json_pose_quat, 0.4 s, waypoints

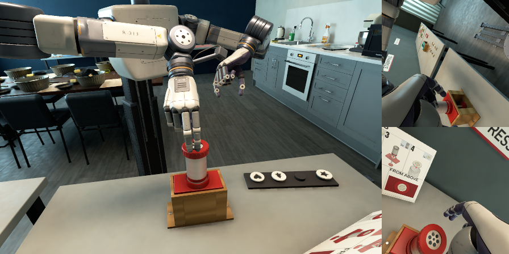R 551 -190 273, 3 2 -100, 76 -64 1, 90, tips 14 -6 124, 24 99 126, 7 100 125, -10 40 65, -22 40 58. L 467 52 301, 35 -29 -89, 64 77 0, 39, tips 15 -10 124, 15 -84 125, 6 -44 74, -10 -40 66, -22 -39 60. Base. Camera 874 -459 509, -69 56 -46, 66 75 -6
{"right": {"position": [0.551, -0.190, 0.273], "rotation": [0.005, -0.907, -0.421, -0.017], "gripper": 0.090, "thumb": [0.014, -0.006, 0.124], "index": [0.024, 0.099, 0.126], "middle": [0.007, 0.100, 0.125], "ring": [-0.010, 0.040, 0.065], "little": [-0.022, 0.040, 0.058]}, "left": {"position": [0.467, 0.052, 0.301], "rotation": [0.217, 0.329, 0.916, -0.078], "gripper": 0.039, "thumb": [0.015, -0.010, 0.124], "index": [0.015, -0.084, 0.125], "middle": [0.006, -0.044, 0.074], "ring": [-0.010, -0.040, 0.066], "little": [-0.022, -0.039, 0.060]}, "base": [0.000, 0.000, 0.000]}

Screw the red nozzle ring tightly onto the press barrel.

{"right": {"position": [0.542, -0.261, 0.293], "rotation": [0.056, -0.899, -0.417, -0.122], "index": [0.023, 0.099, 0.126], "middle": [0.006, 0.100, 0.125]}, "left": {"position": [0.467, 0.051, 0.300], "rotation": [0.216, 0.324, 0.918, -0.077], "thumb": [0.015, -0.009, 0.124], "little": [-0.021, -0.039, 0.058]}, "base": [0.000, 0.000, -0.001]}
